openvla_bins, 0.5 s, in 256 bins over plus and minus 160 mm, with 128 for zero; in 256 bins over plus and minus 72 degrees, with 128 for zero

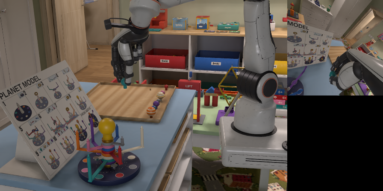R -62 -60 1201, 3 94 34, -43 -30 85, 17, tips 22 46 176, 34 86 178, 9 84 178, -15 61 80, -31 59 72. Base. Camera 590, -2 -94 -33

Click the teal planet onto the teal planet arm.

100 164 42 127 97 117 4 128 128 128 128 128 128 128 128 128 128 128 128 128 128 128 128 128 128
